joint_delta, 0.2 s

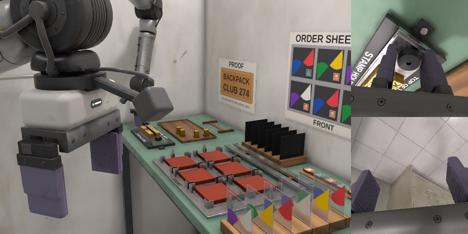R joints 5 47 4 105 50 -109 9, 410 -485 1170, 0 0 -100, 0 -100 0, 94. L joints -31 80 -64 95 -21 -15 87, -24 546 923, 0 0 -100, 32 95 0, 34. Torso joints 648. Base. Camera 626 -766 1326, -34 91 -25, 94 35 -2

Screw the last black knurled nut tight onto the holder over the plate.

R500500500500500500500500 L434492580500548504721500 B500500500
